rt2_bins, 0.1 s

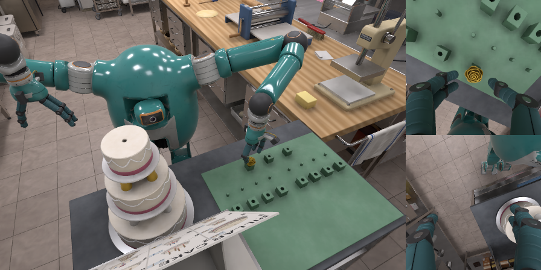R 261 -278 297, 0 0 -100, 0 100 0, 126, tips 0 -75 146, 12 74 147, -12 74 147. L 281 377 91, 0 0 -100, 73 -69 0, 53, tips 0 35 145, 12 -35 146, -12 -35 146. Base. Camera 854 168 786, -71 4 -71, 8 100 -2

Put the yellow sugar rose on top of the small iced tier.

0 128 128 128 128 128 128 0 128 128 128 128 128 128 128 128 128 128 128 124 128 128 128 152 128 126 128 128 130 128 128 130 128 128 128 128
